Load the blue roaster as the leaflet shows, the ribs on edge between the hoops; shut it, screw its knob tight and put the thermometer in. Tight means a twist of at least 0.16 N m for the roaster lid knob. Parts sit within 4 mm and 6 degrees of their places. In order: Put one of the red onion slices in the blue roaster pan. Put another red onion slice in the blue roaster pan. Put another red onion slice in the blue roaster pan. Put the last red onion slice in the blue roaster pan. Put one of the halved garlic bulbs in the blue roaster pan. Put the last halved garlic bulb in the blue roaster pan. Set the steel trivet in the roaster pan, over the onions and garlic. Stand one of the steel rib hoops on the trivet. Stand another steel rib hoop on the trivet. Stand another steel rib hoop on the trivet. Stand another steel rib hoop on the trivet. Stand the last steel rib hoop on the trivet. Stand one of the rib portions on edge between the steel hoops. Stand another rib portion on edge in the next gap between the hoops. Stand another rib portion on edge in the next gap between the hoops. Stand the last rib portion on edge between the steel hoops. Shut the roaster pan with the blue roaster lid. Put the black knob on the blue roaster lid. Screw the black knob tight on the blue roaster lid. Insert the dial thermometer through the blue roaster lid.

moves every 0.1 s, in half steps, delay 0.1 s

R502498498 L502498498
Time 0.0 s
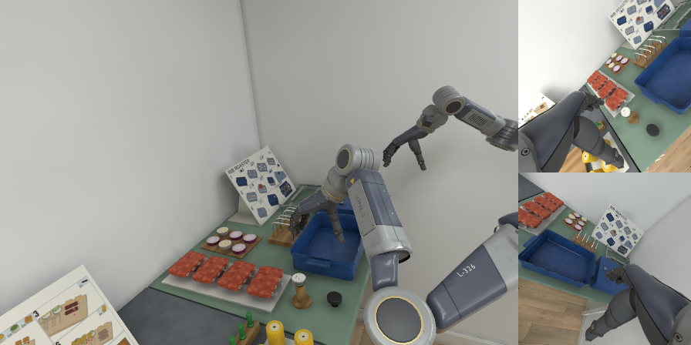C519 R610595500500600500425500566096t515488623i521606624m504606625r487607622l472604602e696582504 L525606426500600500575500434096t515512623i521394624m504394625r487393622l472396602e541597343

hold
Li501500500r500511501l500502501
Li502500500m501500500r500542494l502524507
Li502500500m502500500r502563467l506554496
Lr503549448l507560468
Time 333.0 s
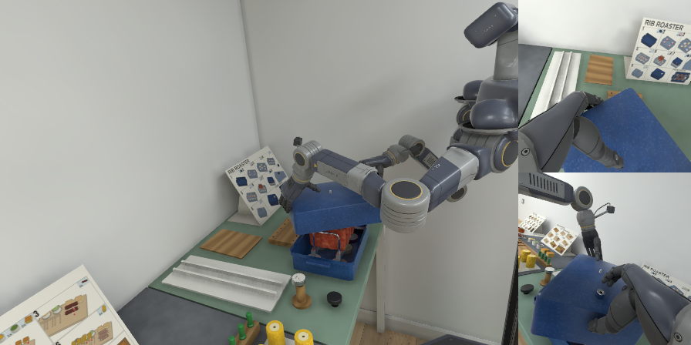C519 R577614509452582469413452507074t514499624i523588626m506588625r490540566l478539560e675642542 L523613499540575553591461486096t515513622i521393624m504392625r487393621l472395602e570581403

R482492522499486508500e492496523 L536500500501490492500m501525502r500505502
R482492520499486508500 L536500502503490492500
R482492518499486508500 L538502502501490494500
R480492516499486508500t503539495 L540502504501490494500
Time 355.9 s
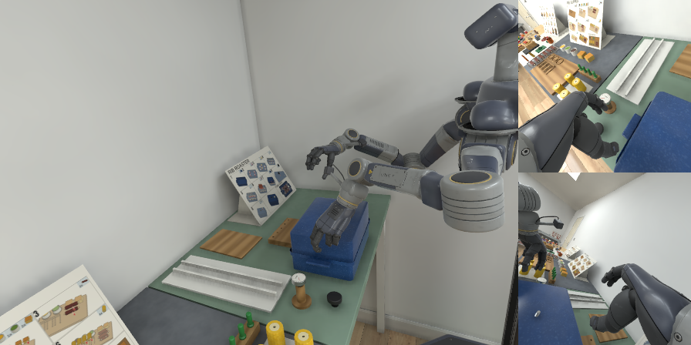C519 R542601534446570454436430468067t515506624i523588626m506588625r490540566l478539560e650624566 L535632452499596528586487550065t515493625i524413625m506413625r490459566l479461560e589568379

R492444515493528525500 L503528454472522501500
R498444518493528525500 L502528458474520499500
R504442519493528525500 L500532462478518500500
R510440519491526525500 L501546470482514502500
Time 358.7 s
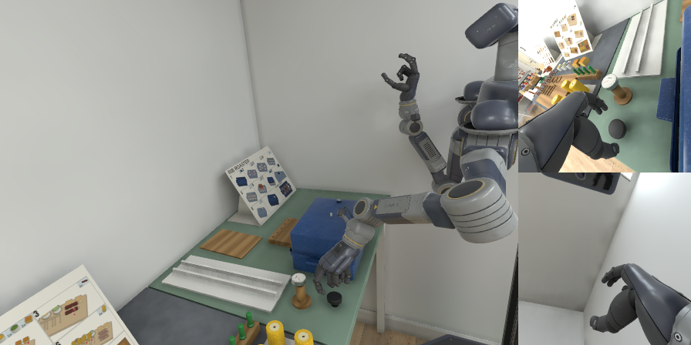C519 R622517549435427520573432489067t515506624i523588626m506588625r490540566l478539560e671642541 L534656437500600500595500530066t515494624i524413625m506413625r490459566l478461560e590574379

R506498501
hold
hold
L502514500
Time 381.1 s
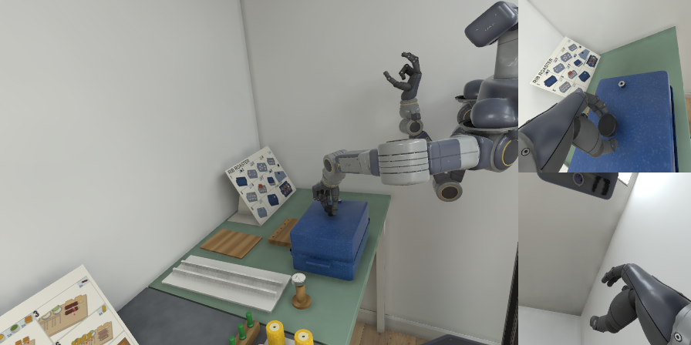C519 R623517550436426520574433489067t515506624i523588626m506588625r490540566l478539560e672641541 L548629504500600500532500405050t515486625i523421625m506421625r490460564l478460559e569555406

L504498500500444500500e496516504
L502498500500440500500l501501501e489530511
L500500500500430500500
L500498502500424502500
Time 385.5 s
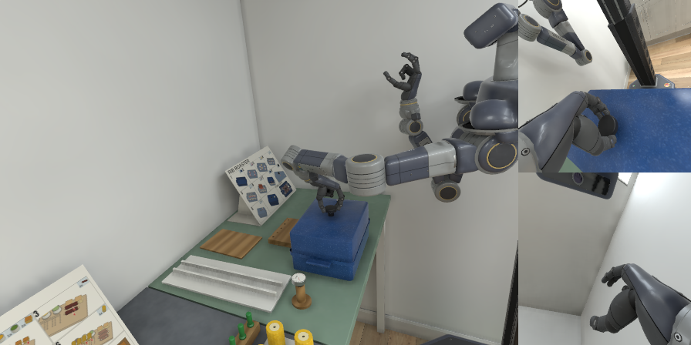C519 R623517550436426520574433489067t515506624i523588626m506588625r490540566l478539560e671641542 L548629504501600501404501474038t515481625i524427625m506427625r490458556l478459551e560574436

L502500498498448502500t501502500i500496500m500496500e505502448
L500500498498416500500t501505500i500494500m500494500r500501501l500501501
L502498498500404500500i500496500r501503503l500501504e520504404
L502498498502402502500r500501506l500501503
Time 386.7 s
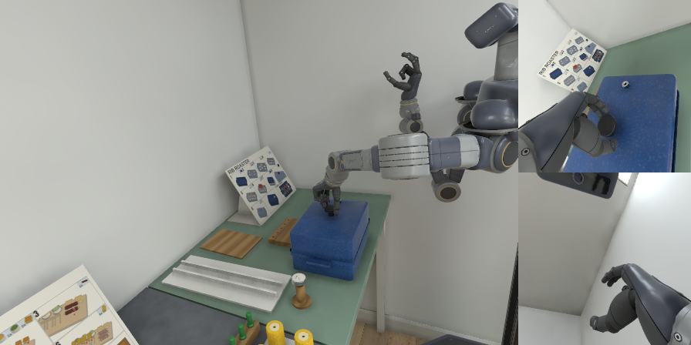C519 R623517550436426520574433489067t515506624i523588626m506588625r490540566l478539560e671641542 L548629504500600500542500409050t515486625i524421625m506421625r490460565l478462559e569555406

L502498500500438500500l501499501e489530513
L502498500500430500500
L502498502500424502500
L502498502500416502500
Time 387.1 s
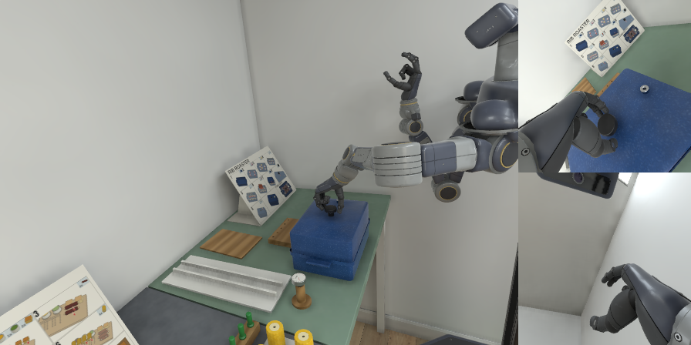C519 R623517549436426520574433489067t515506624i523588626m506588625r490540566l478539560e671641542 L548629504500600500581500442050t515486625i524421625m506421625r490460566l479461560e565560411

L502498502500406500500e471508587
L502498500498402500500
L502498500498406502500e481512603
L504500500498438500500
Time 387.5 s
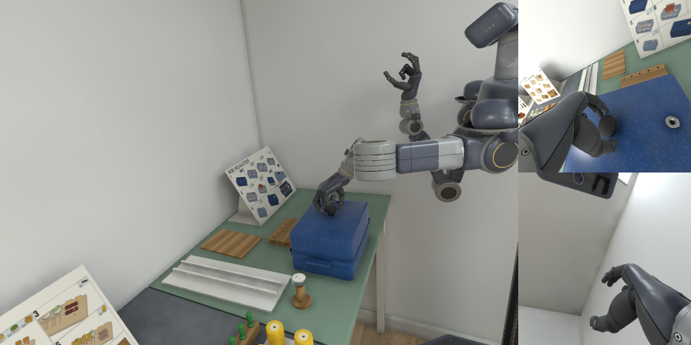C519 R623517550436426521574433489067t515506624i523588626m506588625r490540566l478539560e671641541 L548629504500600501600500510050t515486625i524421625m506421625r490460566l479461560e560562431

hold
L502500496498496500500
hold
Lt500496500i500503500m500503500
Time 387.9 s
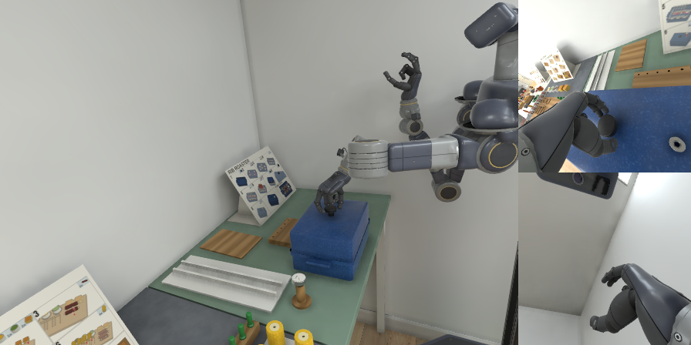C519 R623517549436426520574433489067t515506624i523588626m506588625r490540566l478539560e671641542 L548629504500600500598500520050t515486625i524421625m506421625r490460566l479461560e560563434

L502500500500504500500t500495500i500505500m500505500
L502500500500508500500t500495500i500505500m500505500
L502500498500514500500t500495500i500505500m500505500
L502498498500524500500t500495500i500505500m500505500
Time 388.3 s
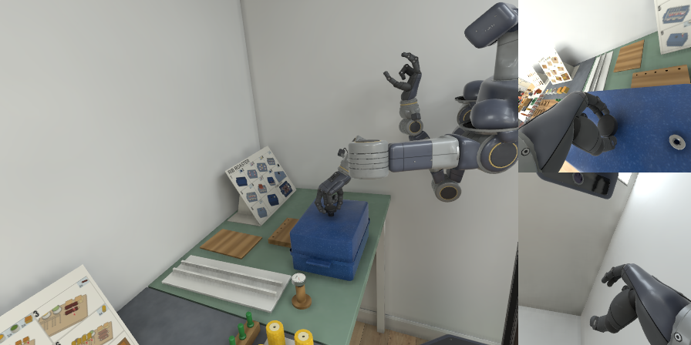C519 R623517550436426520574433489067t515506624i523588626m506588625r490540566l478539560e671641542 L548629504500600500599500514040t515481625i524426625m506426625r490460566l479461560e560563432

L502498498500552500500t500500499i500502500m500499500e509488453
L502500498500580500500t500491498i499504499m500504499r500500499l500500499
L504500498500594500500t501479495i499509498m500509497r500500497l500500497e524490408
L504498498500596500500t502471492i498514497m500514496
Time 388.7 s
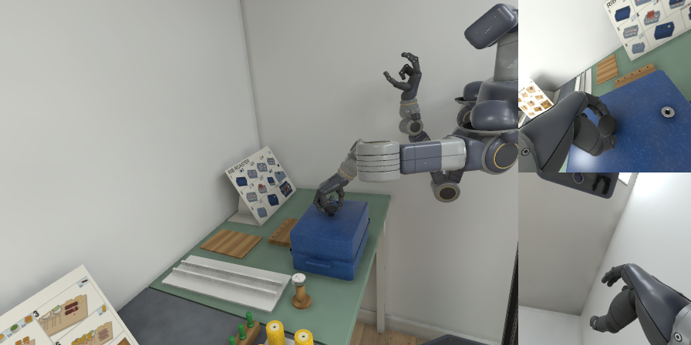C519 R623517550436426520574433489067t515506624i523588626m506588625r490540566l478539560e671641542 L548629504500600499592500461037t516479624i524427625m506427625r490460565l479461559e563560417

L502498498502586498500t501472492r500500497l501500497e527480434
L502500498502574498500t501472492i498516496m499515495r500500497e522472458
L502500500500568500500r500500497l501500498
L502498500500564500500r500500497l500500498
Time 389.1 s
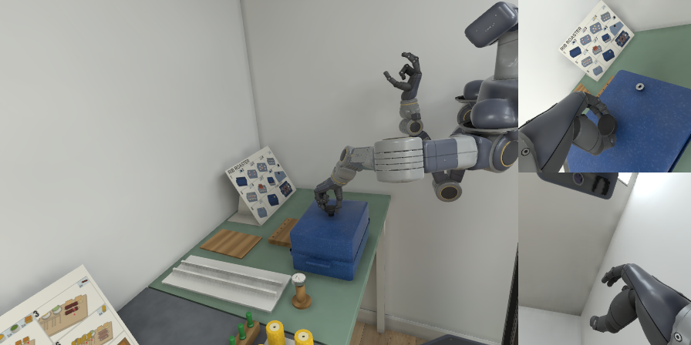C519 R623517550436426520574433489067t515506624i523588626m506588625r490540566l478539560e671641542 L548629504500600499553499415035t516478624i523428625m505428625r490460561l479461555e568556407

L502498500502560500500
L502498498502560500500r500499497l500500498e499548492
L502498498500568500500e496562502
L502498500500574500500e488562519
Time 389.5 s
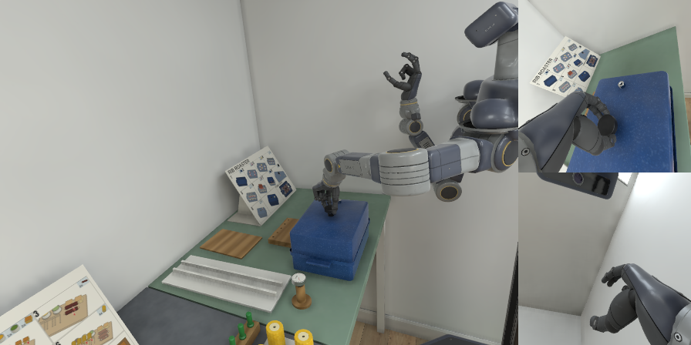C519 R623517549436426520573433489067t515506624i523588626m506588625r490540566l478539560e672641541 L548629504500600500508500400035t516478624i523428625m505428625r490460558l479460553e568566404

L502498500500580500500t501472491r500499499l500499499
L502498500500590500500e478544554
L502498500500596500500
L502498500500598500500t500472491m501514495r499499499l500499499e473510590
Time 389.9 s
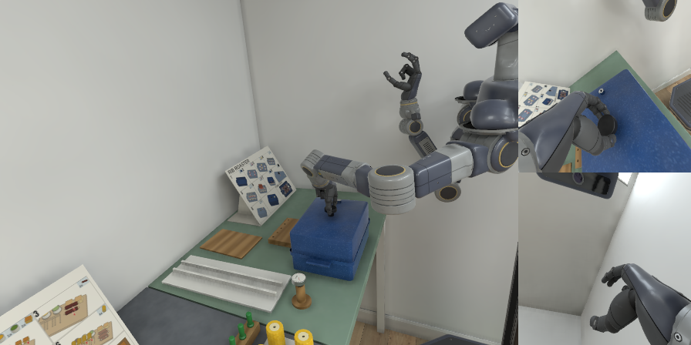C519 R623517549436426520573433489067t515506624i523588626m506588625r490540566l478539560e671641542 L548629504500600500445500417035t516478624i523428625m505428625r490459557l479460552e564575415

L502498500500598500500
L504498500500598502500e481490605
L504498500500582502500r500498499
L504496500500544500500
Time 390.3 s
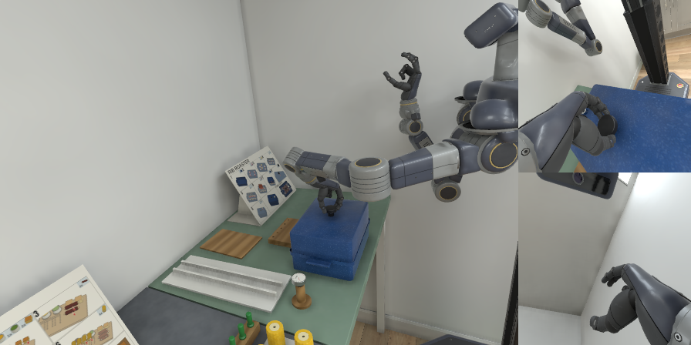C519 R623517550436426520573433489067t515506624i523588626m506588625r490540566l478539560e671641541 L548629504500600501404501472035t515478624i524428625m506428625r490458556l478459551e560574435

hold
L504498500498502502500
hold
hold
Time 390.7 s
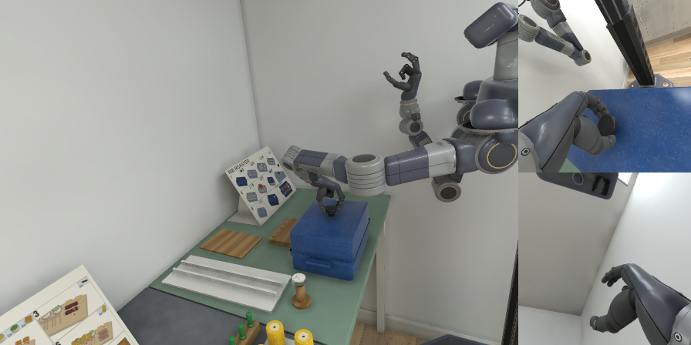C519 R623517549436426520574433489067t515506624i523588626m506588625r490540566l478539560e671641541 L548629504500600500402500478035t514479624i524428625m507428625r490457556l478459551e560574437

L504498500500498500500t501483496i499508498m500509497
L504498500500494500500t500497500i500501500m500502500
L502498500500490500500t500501500i500499500m500499500
L502498500500480500500t500502500i500497500m500497500
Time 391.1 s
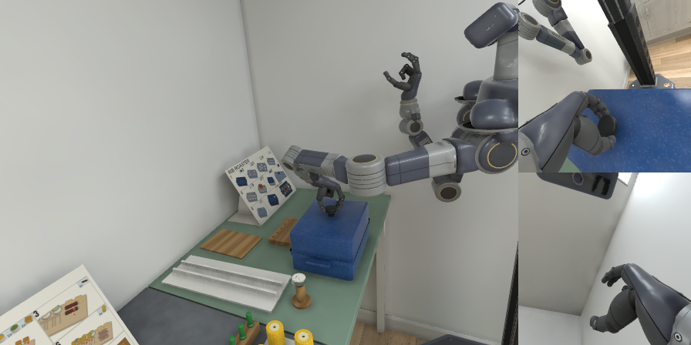C519 R623517550436426520574433489067t515506624i523588626m506588625r490540566l478539560e671641542 L548629504500600500403500474039t514481625i524428625m507427626r490457556l478459551e560574436

L502498500500448500500t501503500i500496500m500496500e506500446
L502500498500416500500t501506500i500494500m500494500r500501501l500501501
L502500496500404500500m500496500r500500503l501502503e520506402
L502498496502402502500t500503500r500501505l501502505
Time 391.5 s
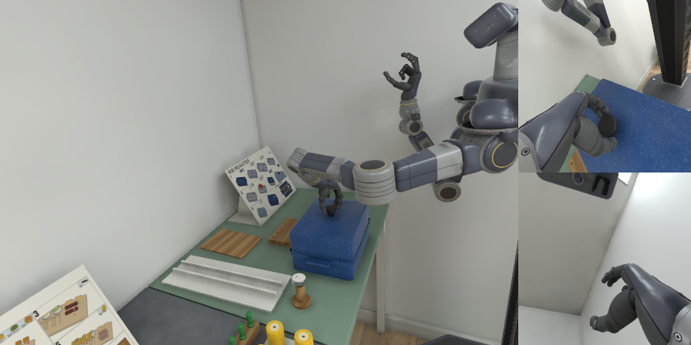C519 R623517550436426520574433489067t515506624i523588626m506588625r490540566l478539560e671641542 L548629504500600500431500427050t515486625i524422625m507421625r490457557l478460552e562575420

L502498498500400502500t500500499r500503505e527482418
L504498500500402500500t500499500r500502505
L504498500502416500500r500501504l500500502e518438458
L502498500502428500500r500500502
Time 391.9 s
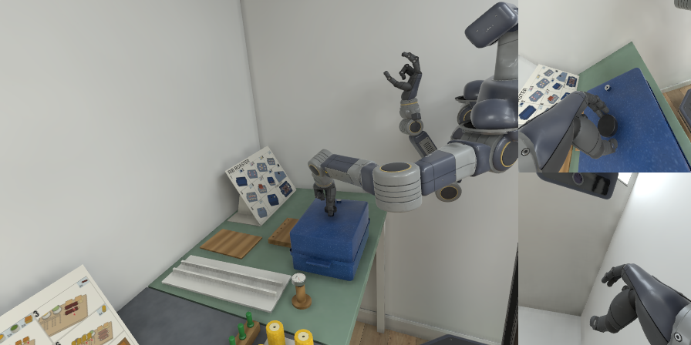C519 R623517549436426520574433489067t515506624i523588626m506588625r490540566l478539560e672641541 L548629504500600500496500400050t515486624i524421625m507421625r490460564l479461557e567567406

L502500500500434500500r500500502l500500502e508418499
L504500500500440500500r500500502e505436507
L504498500500444500500l500500502e502478504
L504498500500444500500e494522503
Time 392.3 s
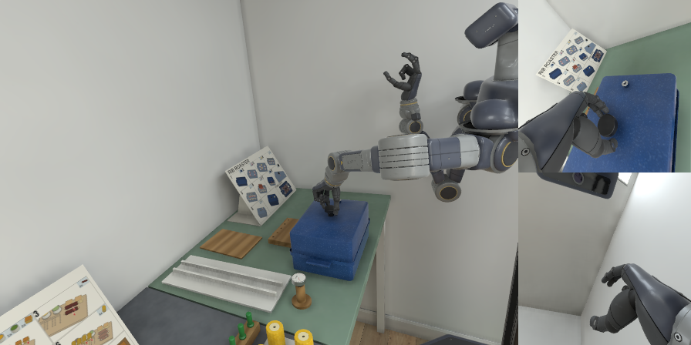C519 R623517550436426520574433489067t515506624i523588626m506588625r490540566l478539560e671641542 L548629504500600500541499409050t515486624i524421625m507421625r490460566l478461559e569555406

L502498500500438500500e489530511
L500498500500430502500
L502498500500424502500
L502498502500414502500
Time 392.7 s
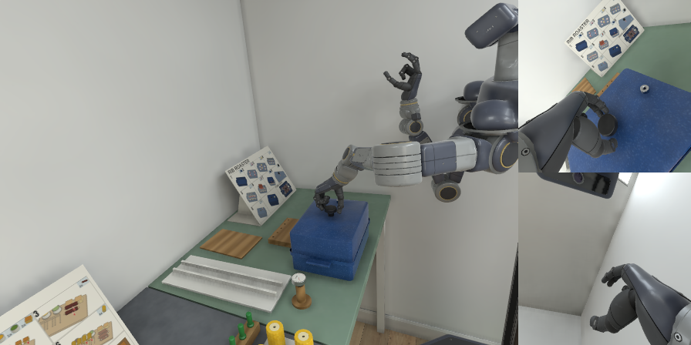C519 R623517549436426520574433489067t515506624i523588626m506588625r490540566l478539560e671641542 L548629504500600500581500442050t515486624i524421625m507421625r490460566l478461560e565559411

L502500502500406500500e471512589
L502500502500402500500
L502498500498406502500e481516603
L504498498496438500500
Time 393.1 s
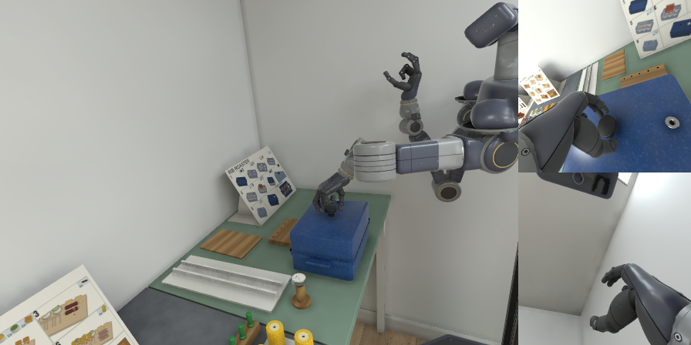C519 R623517550436426521574433489067t515506624i523588626m506588625r490540566l478539560e671641542 L548629504500600501600500510050t515486624i524421625m507421625r490460566l478461560e560563431

hold
L502500496498496500500
hold
Lt500497500i500503500m500504500
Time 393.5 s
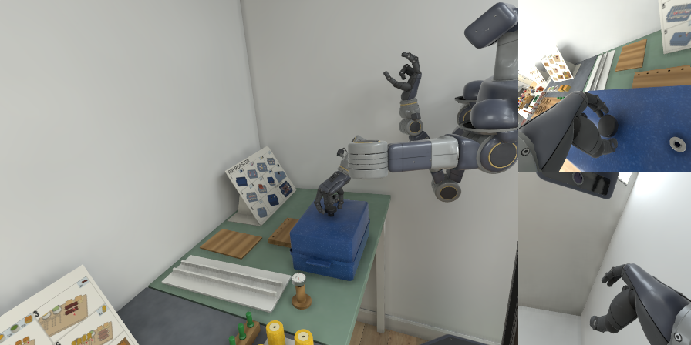C519 R623517549436426520574433489067t515506624i523588626m506588625r490540566l478539560e671641542 L548629504500600500598500520050t515486624i524421625m507421625r490460566l478461560e560563434

L502500500500504500500t500495500i500505500m500505500
L502500500500508500500t500495500i500505500m500505500
L502500500500514500500t500495500i500505500m500505500
L502498498500524500500t500496500i500505500m500505500
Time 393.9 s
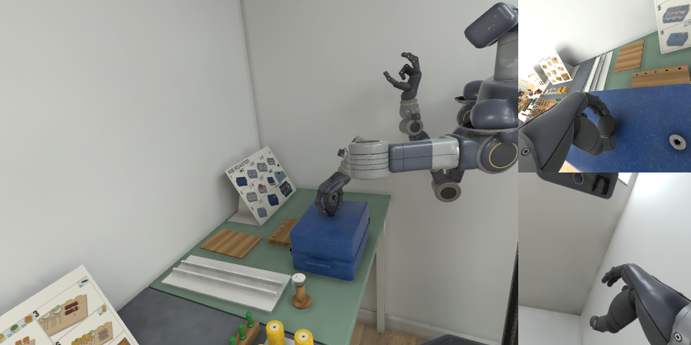C519 R623517550436426520574433489067t515506624i523588626m506588625r490540566l478539560e671641542 L548629504500600500599500514040t515481625i524426625m507426626r490460566l478461560e560563432

L502498498500552500500t500501500i500505500m499500500e508488446
L502500498500580500500t500491498i499504499m500504498r500500499l501500499e516480421
L504500498500594498500t501480495i499507498m500509497r500500497l501500497
L504498498502596498500t502470491i498513496m500514495e529492411
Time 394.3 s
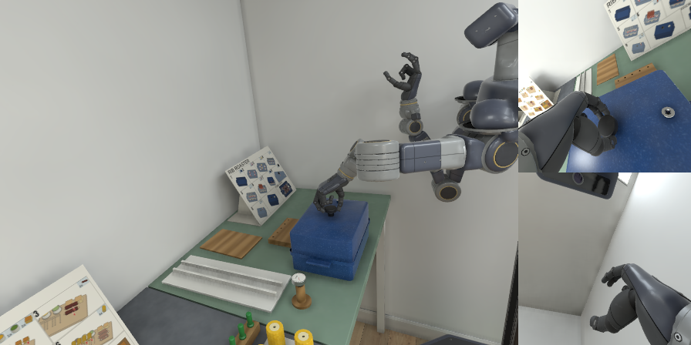C519 R623517550436426520574433489067t515506624i523588626m506588625r490540566l478539560e671641542 L548629504500600499592499461037t516479624i524428625m506428625r490460565l479461558e563560417

L504498498502586500500t501472492r500500497l501500497e527480434
L504498498502574500500i498515496m499515495r500500497l501499497e522474460
L504498500500568500500r500500497
L502498500500564500500i499515497r500500497l500500498
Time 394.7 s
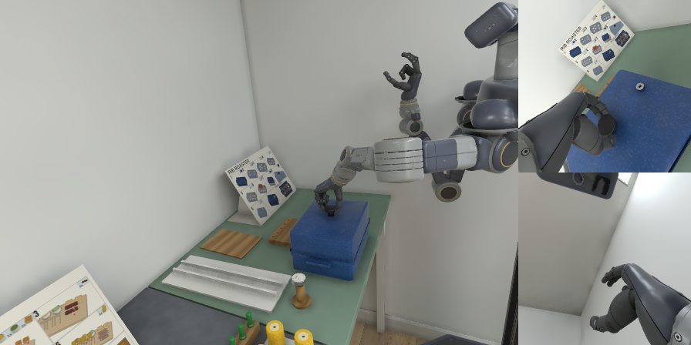C519 R623517550436426520573433489067t515506624i523588626m506588625r490540566l478539560e671641542 L548629504500600499554499416035t515478624i523428625m506428625r490460561l479460555e568556407

L502498498502562498500r500500497l500500498
L502498498502562498500e499548490
L502498500500566500500
L502498500500574502500r500499498l500499499e488560519
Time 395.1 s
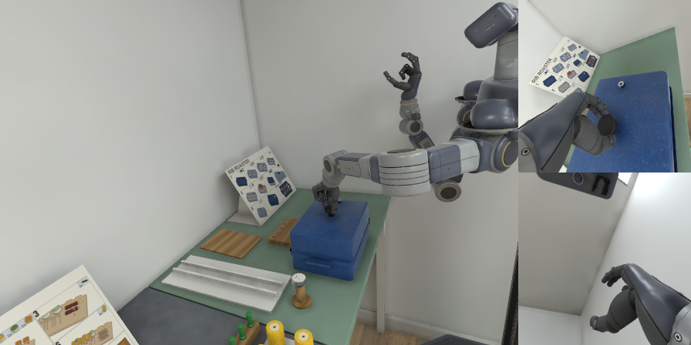C519 R623517549436426520574433489067t515506624i523588626m506588625r490540566l478539560e672641541 L548629504500600500508500400035t515478624i524428625m506428625r490460558l479460553e568566404

L502498500500580500500
L502498500500590500500e478542554
L502498498502596500500m500514496r499499499l500499499
L502498500500598500500e475514588
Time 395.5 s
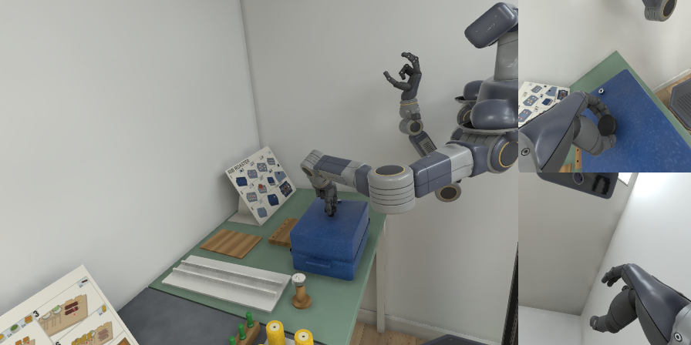C519 R623517550436426520573433489067t515506624i523588626m506588625r490540566l478539560e671641542 L548629504501600500444501417035t515478624i524428625m506428625r490459557l478459552e564576415

L504498500500598502500
L504498500500598502500t501473492m500514495r500498499e481488605
L504498500500582500500
L502498500498544500500
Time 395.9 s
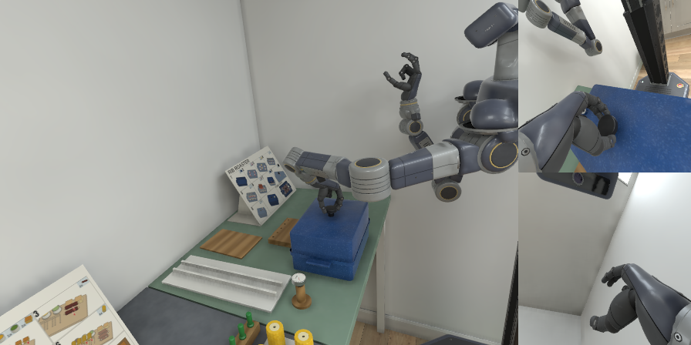C519 R623517550436426520573433489067t515506624i523588626m506588625r490540566l478539560e671641542 L548629504501600501404501473035t515479624i524429625m506429625r490457556l478458551e560575436

hold
L504498498
hold
hold
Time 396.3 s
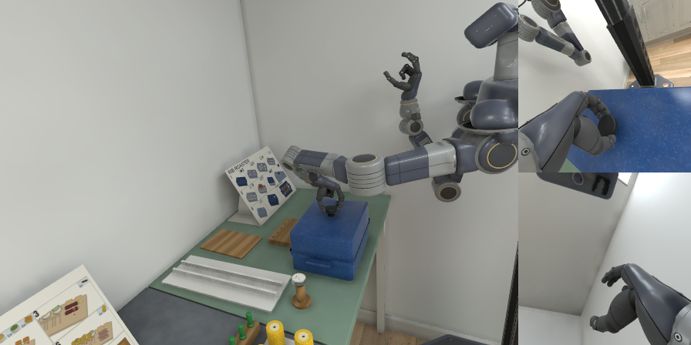C519 R623517549436426520574433489067t515506624i523588626m506588625r490540566l478539560e671641542 L548629504501600500402501478035t515479624i524429625m506429625r490457556l478458551e560574438

L504498498500498502500t500483496i499508498m500508497
L502498498500496502500t500497500i500501500m500502500
L502498500500490500500t500501500i500499500m500499500
L502498500500478500500t501502500i500497500m500498500
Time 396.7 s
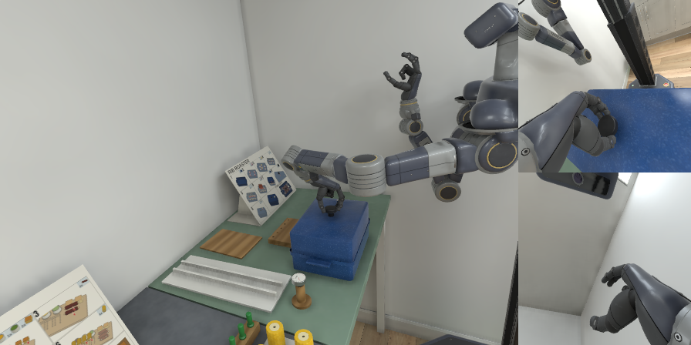C519 R623517550436426520574433489067t515506624i523588626m506588625r490540566l478539560e671641542 L548629504500600500403500474038t515481625i525428626m506427626r490457556l478458551e560575436

L502498498500448500500t501503500i500496500m500497500e506504446
L502500498500418500500t501505500i500494500m500494500r500501501l500501501
L502500496500404500500t500505500r500501502e520502402
L502498498502400500500t500503500i499497500r500502506l501502505
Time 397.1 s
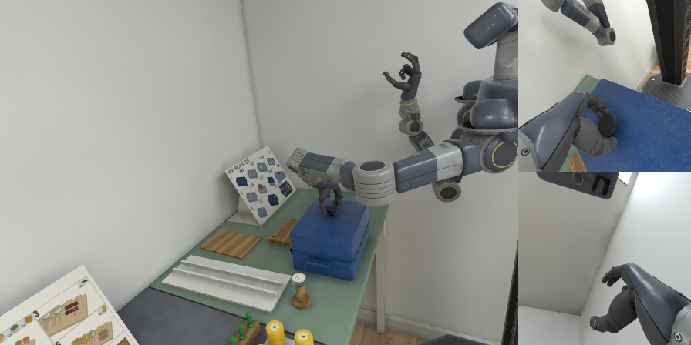C519 R623517550436426520574433489067t515506624i523588626m506588625r490540566l478539560e671641542 L548629504500600499431500427049t515486624i525422626m506422626r490458557l478459552e562575420

L502498500502400502500r500501504l501501504e527482418
L504498500500404500500t500499500r500501507l501502503
L504498500502416500500r500501505l501501503e518436458
L504500500502428502500r500501503
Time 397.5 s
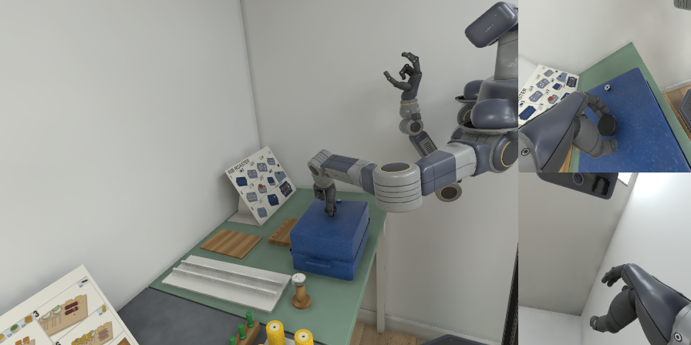C519 R623517549436426520574433489067t515506624i523588626m506588625r490540566l478539560e672641542 L548629504500600500496500400050t515486624i524421626m506421626r490460564l479462557e567567405

L502500500500434500500r500500502l500500502
L504498500500438500500e505440507
L504498500500442500500l500500501e501474506
L504498500500444500500e493520507
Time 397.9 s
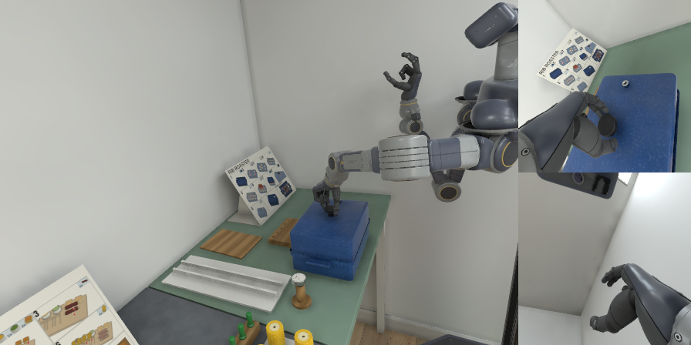C519 R623517550436426520573433489067t515506624i523588626m506588625r490540566l478539560e671641542 L548629504500600500542500409050t515486624i524421626m506421626r490460566l479462559e569555406

L502498500500440500500l500499501e489530511
L502500500500430500500
L502498500500424500500
L502498502500416502500
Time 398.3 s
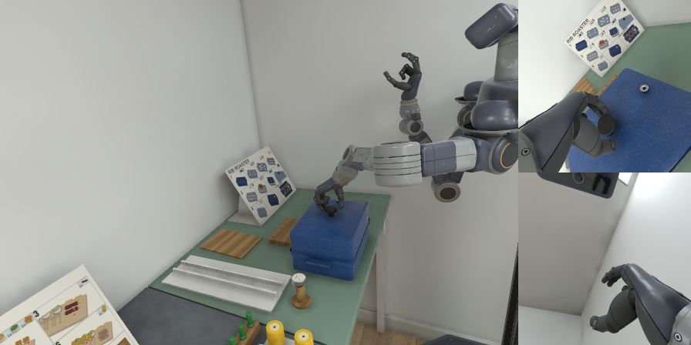C519 R623517549436426520574433489067t515506624i523588626m506588625r490540566l478539560e671641542 L548629504501600500581499442050t515486624i524421626m506421626r490460566l479461560e565560411

L502500502500406502500e470510591
L502498502500402500500
L502498500498404500500e482516601
L504500498498438500500
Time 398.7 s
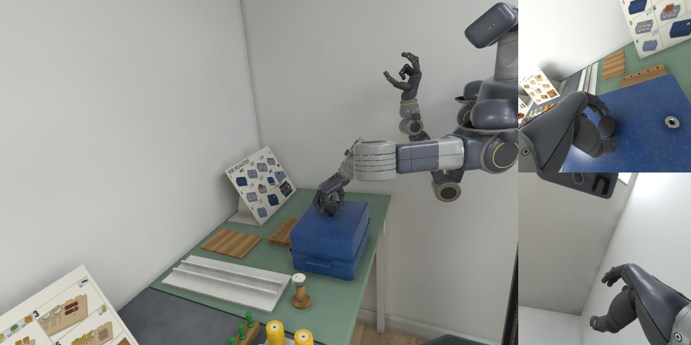C519 R623517550436426521574433489067t515506624i523588626m506588625r490540566l478539560e671641542 L548629504500600501599500510050t515486624i524421626m506421626r490460566l479461560e560563431

L504500498498478500500
L502500496498496500500
hold
L502498498
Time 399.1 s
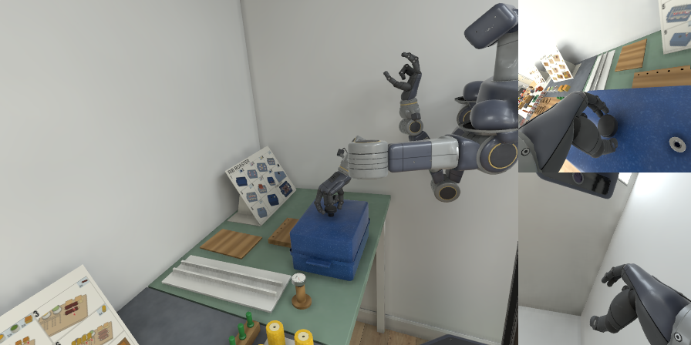C519 R623517549436426520574433489067t515506624i523588626m506588625r490540566l478539560e671641542 L548629504500600500598500520050t515486624i524421626m506421626r490460566l479461560e560563434

hold
L502500500500502500500t500495500i500505500m500506500
L502500500500506500500
L502500498500510500500t500495500i500505500m500506500
L502498498500516500500t500496500i500505500m500506500
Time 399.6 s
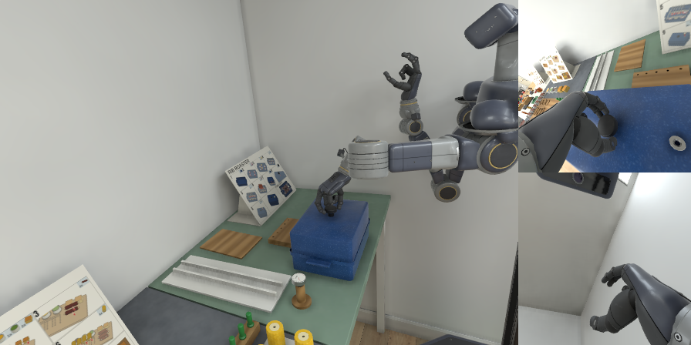C519 R623517550436426520574433489067t515506624i523588626m506588625r490540566l478539560e671641542 L548629504500600500599500517041t515482624i524425626m506426626r490460566l479461560e560563433

L502498498500536500500t499500500i500506500m500501500
L502500500500568500500t500497500i500502500m500503499e511488433
L504500498500590500500t500485497i499506498m500507497r500500498l500500498
L506500499500596500500t502474493i499511497m500512496r500500497e526488406
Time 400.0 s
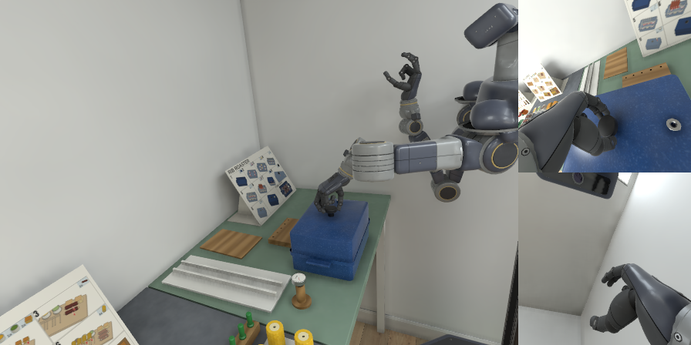C519 R623517550436426520574433489067t515506624i523588626m506588625r490540566l478539560e672641541 L548629504500600500598500478039t515481625i524428626m506428626r490460566l479461560e562561419

Re494502499 L504500498502592500500t502471491i499514496m500514495r500500497l501500497
L504498498502580500500t502472492i498516497m500516495r500500497e526476446
L504498500500570498500i498516496r500500497l501499498
L502500500500566498500r500500497l501499498
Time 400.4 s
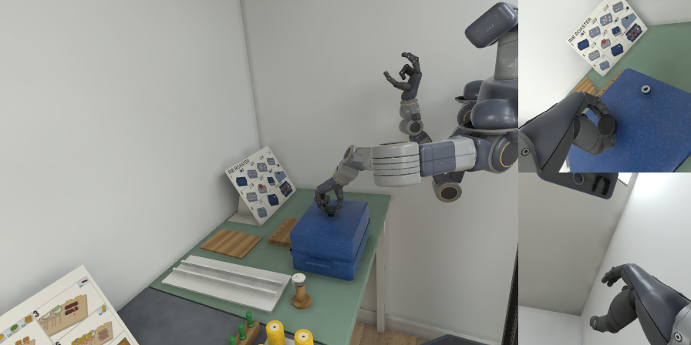C519 R623517549436426520573433489067t515506624i523588626m506588625r490540566l478539560e671641541 L548629504500600499564500423036t516478624i524428626m507428625r490460562l479461556e567557407

L502498500502562500500i498515496r500500497l500500498
L504498498502560500500m499515495r500500497l500500498e503530486
L502498498500564500500t501473492i498514497m499514495l500500498
L502498500500570500500t501479494i498511497m500512496r500499497l500499498e491562509
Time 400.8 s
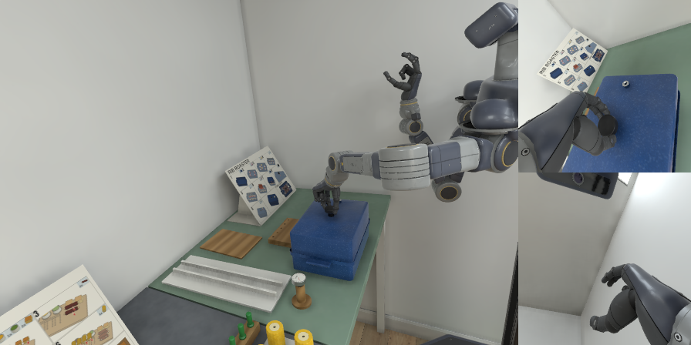C519 R623517550436426520574433489067t515506624i523588626m506588625r490540566l478539560e670642542 L548629504500600500521500402035t516479624i524428625m506428625r490460559l479460553e568564404

L502498500500574500500t501476493i498513497m500513496l500499498
L502498500500582502500t501472492i498515497m500515495e482550542
L502498498500592502500t501477494i499512497m500513496r499499499l500499499
L502498500500596500500t500479495i499511498m500512497e471518583
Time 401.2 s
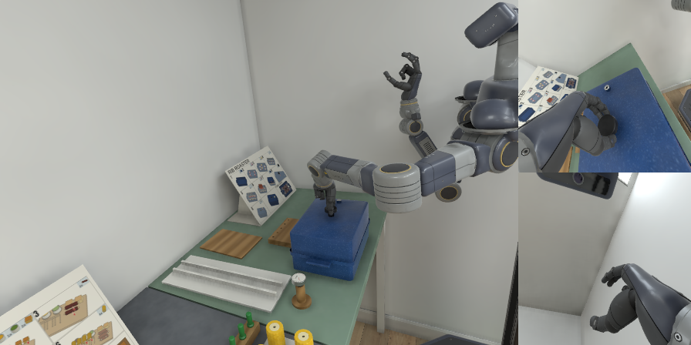C519 R623517549436426520573433489067t515506624i523588626m506588625r490540566l478539560e671641541 L548629504500600500462500407036t516479624i524428626m506428625r491459557l478459551e564575413

L502498500500598500500t500480495m500511496r499498499
L502498498500598500500e477496604
L502498498500596500500t501476494i498513497m500513496
L502498500500568502500t501475493m500514495
